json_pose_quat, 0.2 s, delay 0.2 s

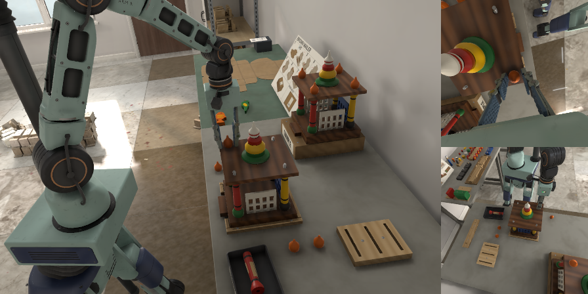R 361 295 210, 1 0 -100, -98 -19 -1, 36. Base. Camera 471 -565 765, -13 82 -55, 99 9 -10
{"arm": {"position": [0.361, 0.295, 0.210], "rotation": [0.004, -0.770, 0.638, -0.001], "gripper": 0.036}, "base": [0.000, 0.000, 0.000]}

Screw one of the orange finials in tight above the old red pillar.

{"arm": {"position": [0.362, 0.295, 0.210], "rotation": [0.002, -0.978, 0.209, -0.002]}}
